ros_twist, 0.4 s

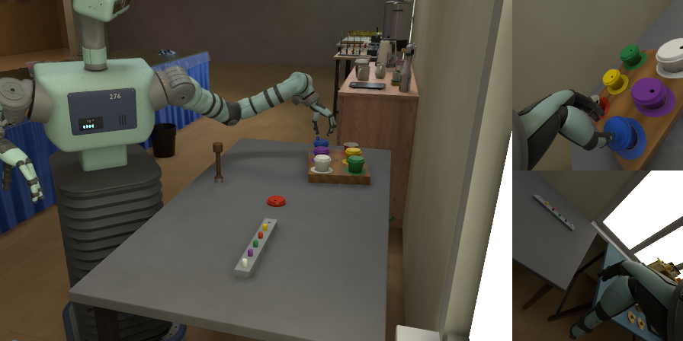R 511 -236 215, 0 0 -100, 82 57 0, 81, tips 13 -10 103, 18 89 104, 3 90 105. L 133 778 114, 0 0 -100, -70 -71 0, 29, tips 12 -19 104, 20 -60 106, 6 -60 105. Base. Camera 1475 -204 575, -83 43 -35, 46 89 0

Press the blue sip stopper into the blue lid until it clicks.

right_twist: {linear: {x: 0.000, y: -0.001, z: 0.000}, angular: {x: 0.00, y: 0.00, z: 0.00}}
right_gripper: {position: 0.081}
right_thumb: {thumb_x: 0.000, thumb_y: 0.000, thumb_z: 0.000}
right_index: {index_x: 0.000, index_y: 0.000, index_z: 0.000}
right_middle: {middle_x: 0.000, middle_y: 0.000, middle_z: 0.000}
left_twist: {linear: {x: 0.005, y: 0.006, z: -0.033}, angular: {x: 0.00, y: 0.00, z: 0.00}}
left_gripper: {position: 0.029}
left_thumb: {thumb_x: 0.000, thumb_y: 0.000, thumb_z: 0.000}
left_index: {index_x: 0.000, index_y: 0.000, index_z: 0.000}
left_middle: {middle_x: 0.000, middle_y: 0.000, middle_z: 0.000}
cmd_vel: {linear: {x: 0.000, y: 0.000}, angular: {z: 0.000}}
